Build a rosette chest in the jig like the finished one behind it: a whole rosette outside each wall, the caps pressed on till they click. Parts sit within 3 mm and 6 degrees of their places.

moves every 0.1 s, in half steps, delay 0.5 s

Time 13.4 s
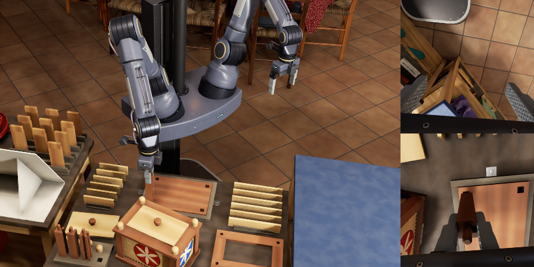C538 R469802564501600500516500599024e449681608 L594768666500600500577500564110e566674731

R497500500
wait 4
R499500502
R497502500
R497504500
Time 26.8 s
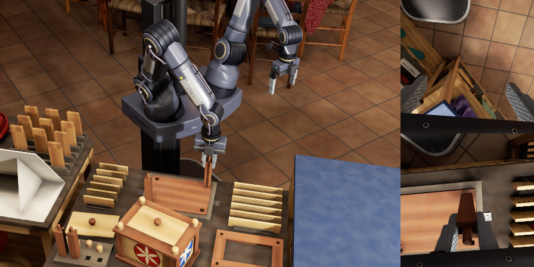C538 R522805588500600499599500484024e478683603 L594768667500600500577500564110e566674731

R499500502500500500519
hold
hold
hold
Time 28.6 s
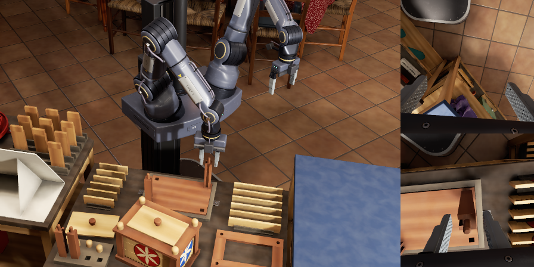C538 R522798588500600499599500484043e472680607 L594768667500600500577500564110e566674731

R406496429500460500500
R404498428500460500500
R404500428499460502500
R404502428499458502500
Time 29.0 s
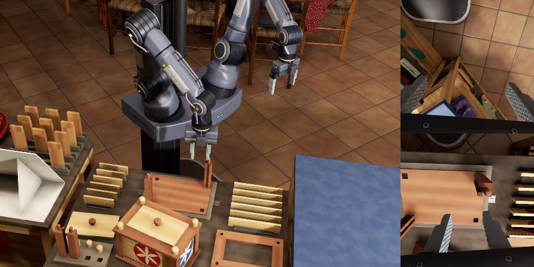C538 R508788577500600499600500503043e459678611 L594768667500600500577500564110e566674731

R404502425499458502500
R404502425500458500500
R403502426500460500500
R403502426499460502500
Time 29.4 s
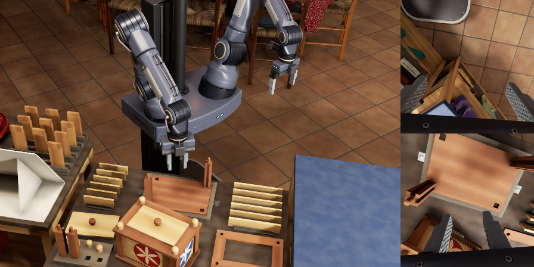C538 R489787561501600500595499531043e452679611 L594768667500600500577500564110e566674731

R406502429499460502500
R405502426499458502500e469540458
R405502426498458499500
R404502428498460499500
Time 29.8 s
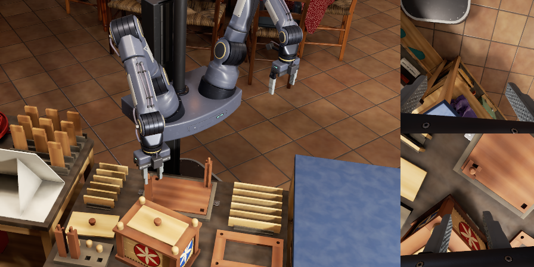C538 R469788545501600500582499558043e449684604 L594768667500600500577500564110e566674731

R404502428499460502500
R405504426499460502500
R409504429499460502500
R416508435497464500500
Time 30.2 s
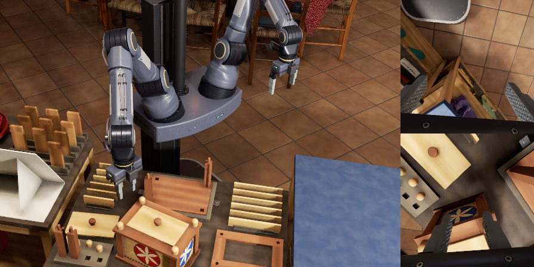C538 R451788531500600500564500577043e445689598 L594768667500600500577500564110e566674731

R428510443497468500500
R451512462499478502500
R469512478499488502500
R487506490
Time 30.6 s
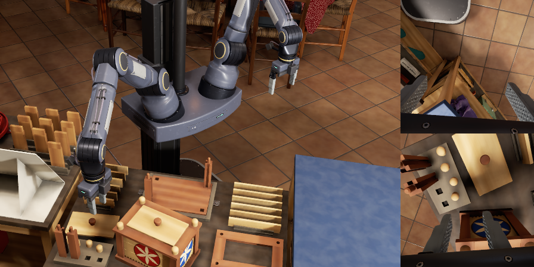C538 R429790514501600501537499593043e437706585 L594768666500600500577500564110e566674731

hold
R500496500
hold
hold
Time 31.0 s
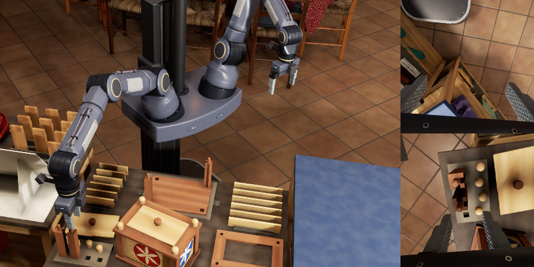C538 R415793503500600501517499599043e434721578 L594768666500600500577500564110e566674731

hold
hold
R502496504500498500500
hold
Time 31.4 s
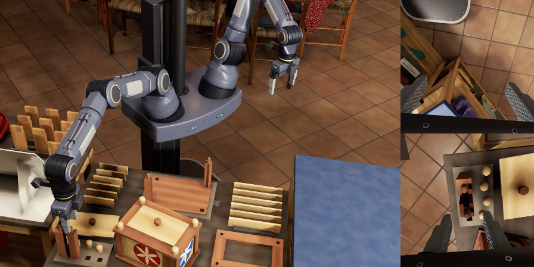C538 R414793502500600500516500599043e434722577 L594768667500600500577500564110e566674731

hold
hold
R502510501
R502528501
R500544503
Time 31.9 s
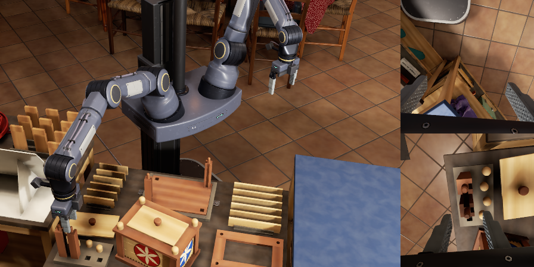C538 R414793502500600500516500599043e434722577 L594768666500600500577500564110e566674731

R500550503
R500546503
R499536502
R498522503
R500508503
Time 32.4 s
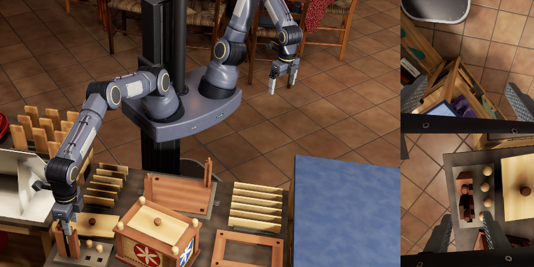C538 R415799502500600500516500599043e433724577 L594768666500600500577500564110e566674731

R500502503
hold
hold
R500496503500500500460
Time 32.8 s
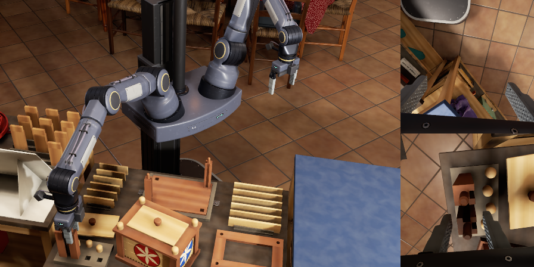C538 R415807502500600500516500599043e433727576 L594768666500600500577500564110e566674731

R500496503500500500460
R500496503499500502460
R500498503499500502463
hold
hold
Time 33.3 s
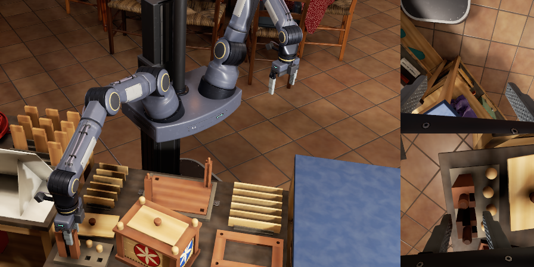C538 R415808502500600500516500599043e433728576 L594768666500600500577500564110e566674731

hold
hold
hold
hold
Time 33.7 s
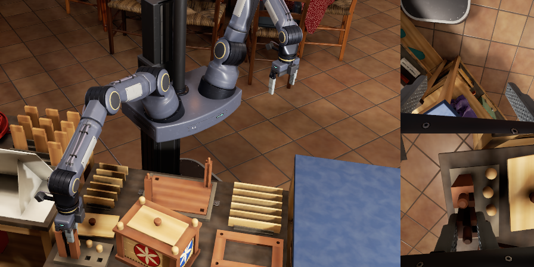C538 R415807502500600500516500599024e433727576 L594768666500600500577500564110e566674731

R502482501
R502460501
R499426502498500499500
R500400503
R508382506
R519376512
R538382522
R560398534
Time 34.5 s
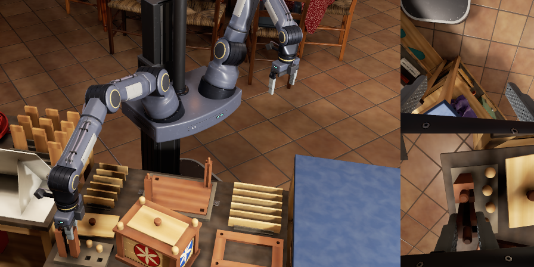C538 R415800502500600500516500599024e433724577 L594768666500600500577500564110e566674731

R583420547
R599440555
R607464558
R611478559
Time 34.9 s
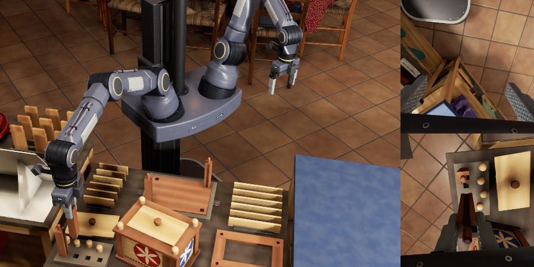C538 R418775504500600499516501599024e436712581 L594768666500600500577500564110e566674731

R612488562
R615492564
R613496563
R614498561
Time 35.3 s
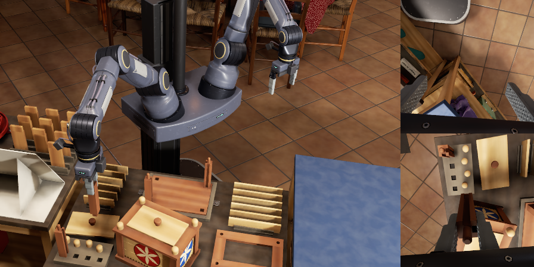C538 R438762515500600499516501599024e442695593 L594768667500600500577500564110e566674731

R614498561
R612498562
R612500562
R614506561
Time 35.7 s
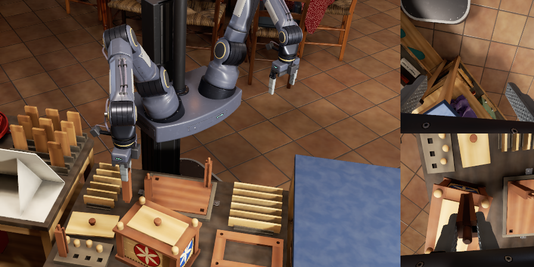C538 R462761527500600499516501599024e447685603 L594768667500600500577500564110e566674731

R614520561e521502489
R607534558
R596556552
R581576546
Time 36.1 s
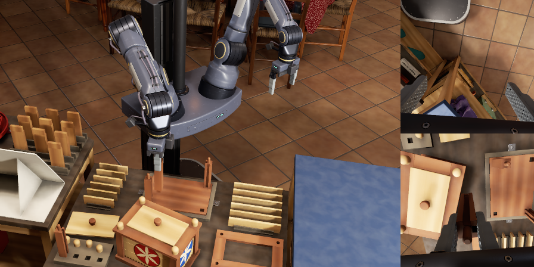C538 R486761540500600499516501599024e451681607 L594768667500600500577500564110e566674731

R555600533
R532612520
R514610508
R505596504
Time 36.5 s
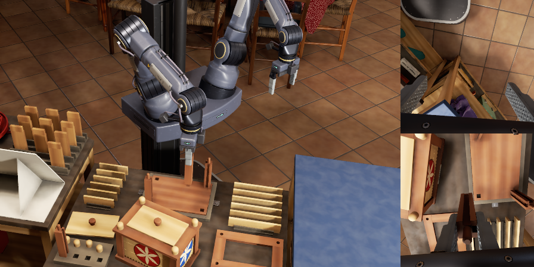C538 R509769552500600499516501599024e457682604 L594768667500600500577500564110e566674731

R499570502
R497540500500502500500
R499518502
R499504502500500500500
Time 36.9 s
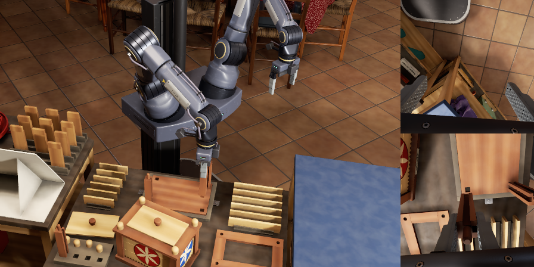C538 R517788557500600500516500599024e463686597 L594768667500600500577500564110e566674731

hold
hold
hold
hold
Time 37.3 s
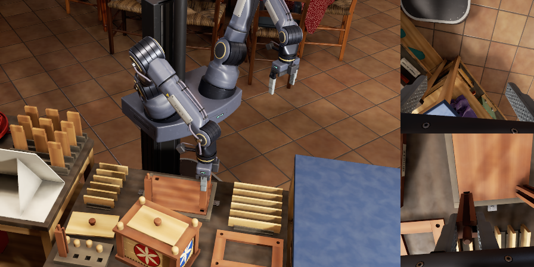C538 R518802557500600500516500599024e468692590 L594768667500600500577500564110e566674731

R497500500
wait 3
R499500502
R498504503
R496508502
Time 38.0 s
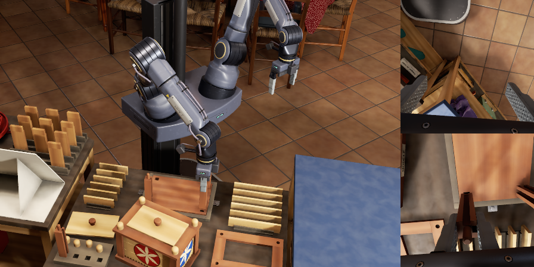C538 R517802556500600500516500599024e468692590 L594768667500600500577500564110e566674731

R499510502
R499510502
R499510502
R499510502
R499510502
R499508502
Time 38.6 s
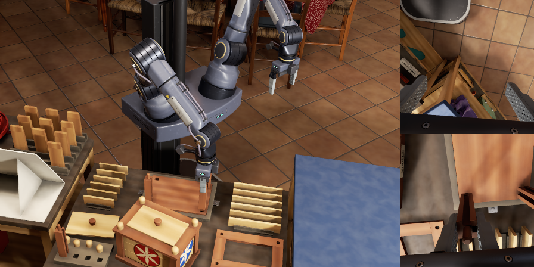C538 R517803557500600500516500599024e468693590 L594768667500600500577500564110e566674731

hold
hold
hold
R499498502500500500519
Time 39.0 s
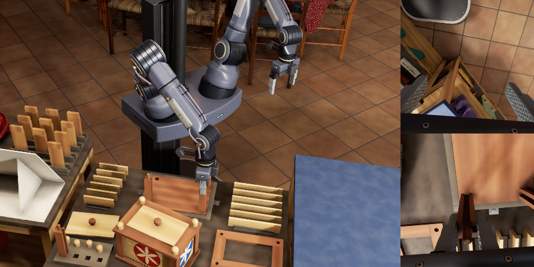C538 R517806557500600500516500599024e469694589 L594768667500600500577500564110e566674731

hold
hold
hold
hold
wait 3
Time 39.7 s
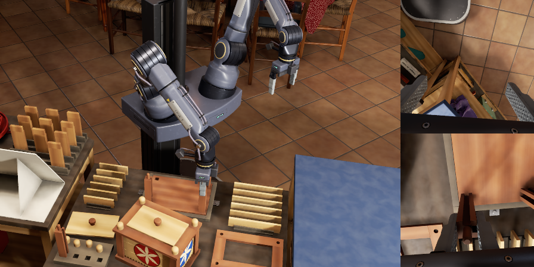C538 R517807557500600500516500599024e469694588 L594768667500600500577500564110e566674731

hold
hold
hold
R499496502
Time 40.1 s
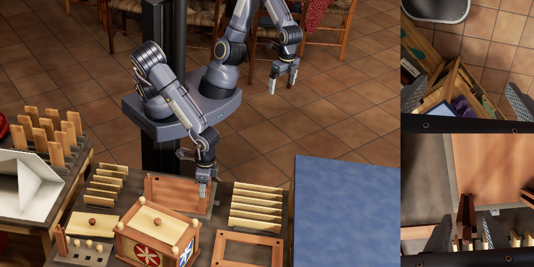C538 R517807557500600500516500599043e469694588 L594768667500600500577500564110e566674731

R499484502
R500466503
R502442501
R494426498500502500500
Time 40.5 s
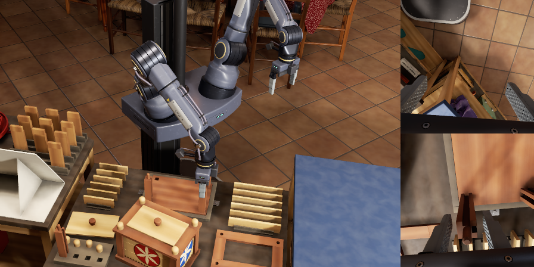C538 R517807557500600500516500599043e469694588 L594768667500600500577500564110e566674731

R462430483500514500500
R426446468500528500500
R400462455500538500500
R391478451500542500500
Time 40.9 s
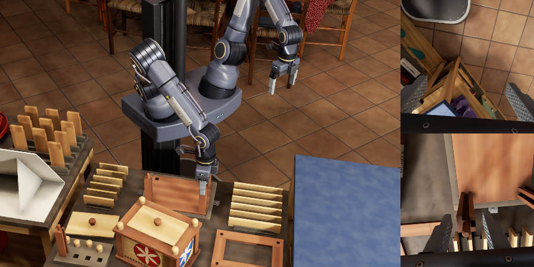C538 R517800557500600500516500599043e467692591 L594768667500600500577500564110e566674731

R391490451500544500500
R391496451500544500500
R390500452500544500500
R387500450499544502500
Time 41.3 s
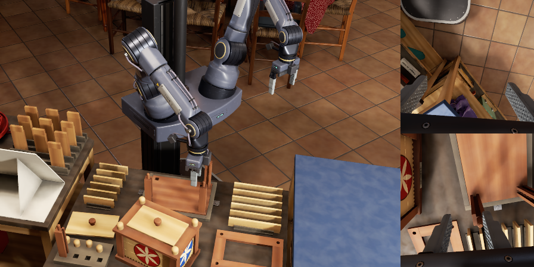C538 R504788551500600500533500594043e459686598 L594768667500600500577500564110e566674731

R390502449499544502500e473516489
R391502451500544500500
R393502452500544500500
R393502452499542502500
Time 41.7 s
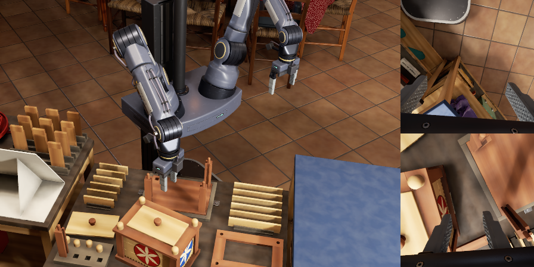C538 R481787540501600500561500579043e452686599 L594768667500600500577500564110e566674731

R389502451499544502500
R389502451500544500500
R391502451500544500500
R393504452499542502500
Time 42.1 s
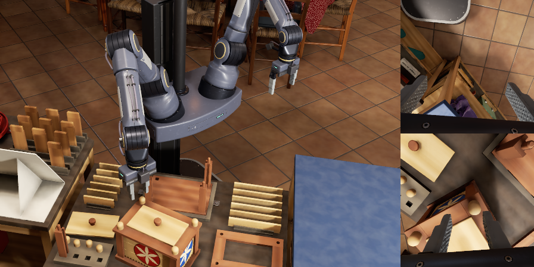C538 R458788529500600500583500556043e447690596 L594768667500600500577500564110e566674731

R391504451499544502500
R395506453500542500500
R402508456500538500500
R416512462499534502500
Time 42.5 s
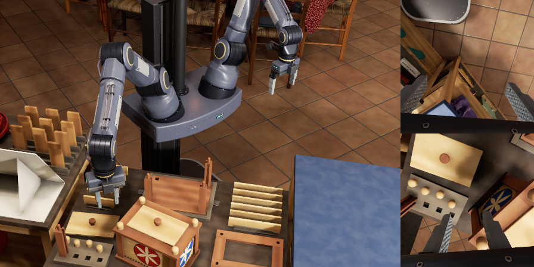C538 R435789518500600500596500526043e443698589 L594768666500600500577500564110e566674731

R441512474497524500500
R465512486497514500500
R487504495499506502500
hold
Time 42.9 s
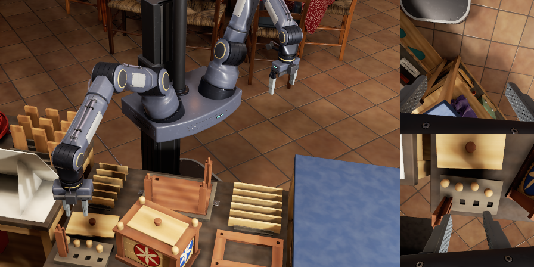C538 R413790508500600501600500496043e437714580 L594768666500600500577500564110e566674731

hold
hold
hold
hold
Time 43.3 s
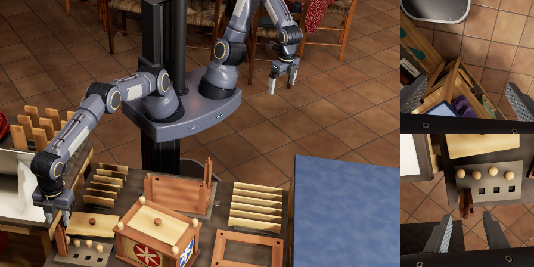C538 R405793504500600500599500484043e433725576 L594768666500600500577500564110e566674731

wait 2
R500512503
R500528503
R500544503
R500550503
R500548503
R500536503
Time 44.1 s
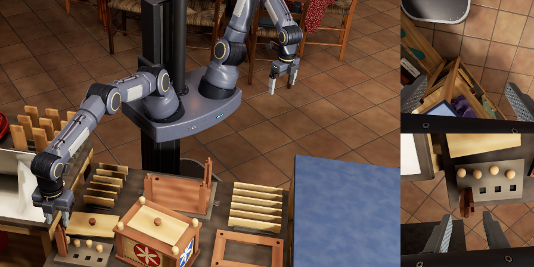C538 R405793504500600500599500484043e434725576 L594768666500600500577500564110e566674731

R500520503
R500510503
hold
hold
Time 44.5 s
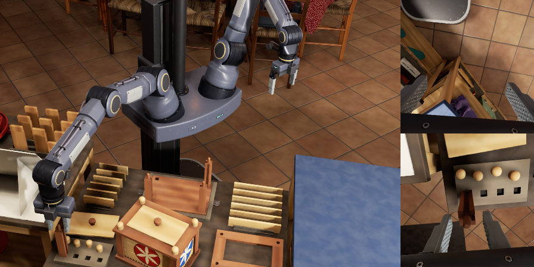C538 R405803504500600500599500484043e433729575 L594768666500600500577500564110e566674731

R499496502498498499460
R499496502498498499460
R500496503500500500460
R500498503499502502461
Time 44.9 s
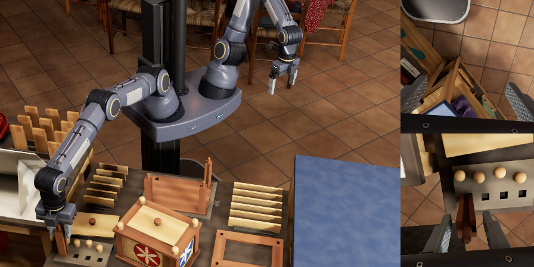C538 R405808504500600500599500484043e433730575 L594768666500600500577500564110e566674731

hold
R499498502500500500500
hold
hold
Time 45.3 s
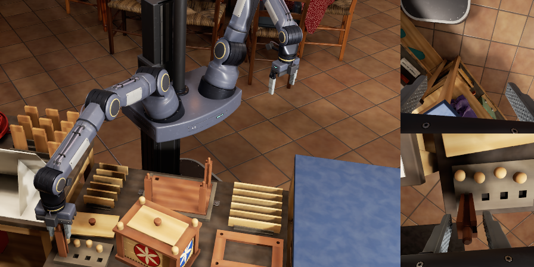C538 R405807504500600500599500485032e433730575 L594768666500600500577500564110e566674731

hold
hold
hold
R500482503
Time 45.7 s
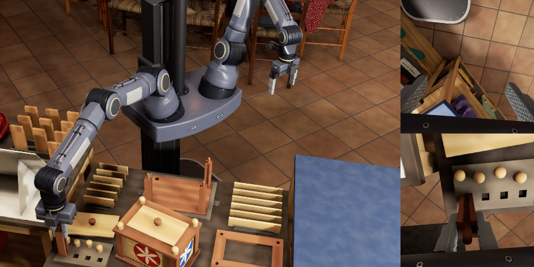C538 R405807504500600500599500484024e433730575 L594768666500600500577500564110e566674731

R500462503
R500438503
R503430505500502500500
R520444526500512500500
R539466551500524500500
R548474565500530500500
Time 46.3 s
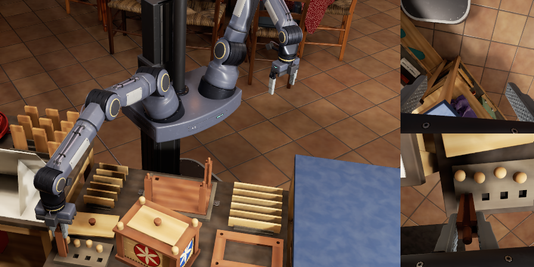C538 R405806504500600500599500484024e433728575 L594768666500600500577500564110e566674731

R553480575500534500500
R563488588500542500500
R575494599500548500500
R577500603501548498500
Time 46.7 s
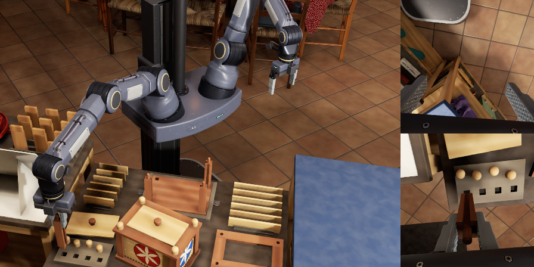C538 R407794507500600500598500478024e435715580 L594768666500600500577500564110e566674731

R577504603501548498500
R574506603501548498500
R576506605501550498500
R576506605501550498500
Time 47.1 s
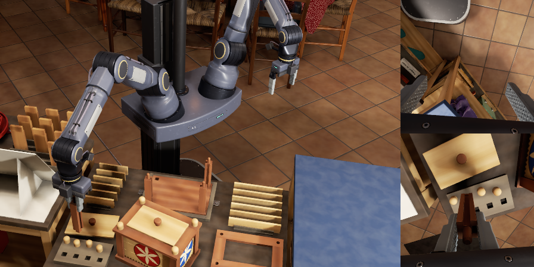C538 R419791523499600499588500453024e442695593 L594768666500600500577500564110e566674731

R575506602503550500500
R577508603503550500500
R575508602501550498500
R575506602500550500500
